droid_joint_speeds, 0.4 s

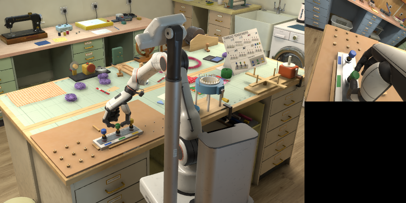R joints -1 22 103 24 72 -119, 566 147 81, -12 2 -99, 20 98 0, 13, tips 24 41 155, 25 90 157, 9 62 105, -14 57 94, -30 55 84. Torso joints 516. Base. Camera -973 645 1042, 81 -37 -45, -41 -91 0

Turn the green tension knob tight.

[0.01, -0.21, 0.30, 0.32, -0.49, 0.46, 1.00, 0.001, 0.015, -0.007, 0.002, -0.021, -0.007, 0.000, -0.002, -0.009, 0.000, 0.000, -0.006, 0.001, 0.002, -0.005, 0.000, 0.000, 0.000, 0.000]
